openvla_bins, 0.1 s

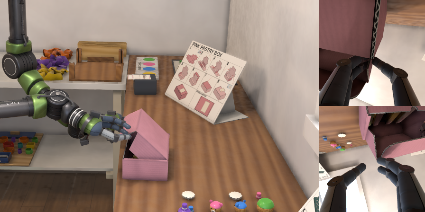R -109 85 1591, 90 25 36, -21 -49 85, 24, tips 0 -22 145, 12 19 147, -12 20 147. L -65 68 1833, 96 9 -26, 27 -33 90, 0, tips 0 7 144, 12 -7 146, -12 -8 147. Base. Camera 1690, 3 -93 -36

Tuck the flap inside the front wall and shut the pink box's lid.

139 122 135 129 120 140 50 128 128 128 128 128 128 128 128 128 128 128 128 128 128 128 0 128 128 128 128 128 128 128 128 128 128 128 128
